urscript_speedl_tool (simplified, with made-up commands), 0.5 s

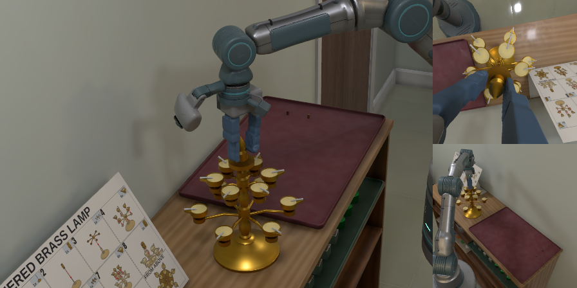R -10 830 1343, -4 100 -3, -80 -4 -60, 34. Base. Camera 1961, -3 51 86, 100 6 0

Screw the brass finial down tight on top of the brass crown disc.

speedl(in_tool([0.027, -0.015, 0.008, 0.06, 0.05, -2.04]), a=5)
rq_move(159)
set_base([0.000, 0.000, 0.000])
